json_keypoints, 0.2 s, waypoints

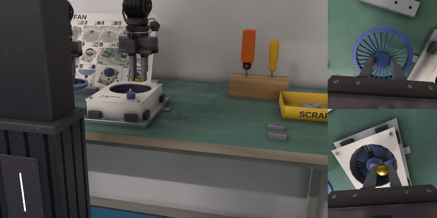R 328 -69 99, 0 0 -100, -24 -97 0, 25. L 324 177 77, 0 0 -100, 18 -98 0, 37. Base. Camera -676 -403 337, 92 24 -31, 25 -97 0
{"right": {"points": [328.2, -68.5, 218.8, 333.6, -46.8, 98.8, 322.8, -90.6, 98.9]}, "left": {"points": [323.9, 177.5, 197.4, 329.1, 149.4, 77.4, 318.8, 205.5, 77.3]}, "base": [0.0, 0.0, 0.000]}

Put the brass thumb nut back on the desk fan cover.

{"right": {"points": [324.9, -43.1, 204.3, 326.6, -33.5, 84.3, 323.0, -53.2, 84.4]}, "left": {"points": [323.6, 177.7, 197.5, 328.0, 154.2, 77.5, 319.4, 200.9, 77.5]}}
